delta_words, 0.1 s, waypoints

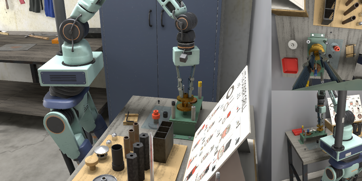R 178 499 1162, 0 100 0, -100 0 -2, 19. Base. Camera 672, -2 38 92, 100 5 0

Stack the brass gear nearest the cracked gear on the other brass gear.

R left 1 down 10 near 1 tipaway 0 close 19 B500500500
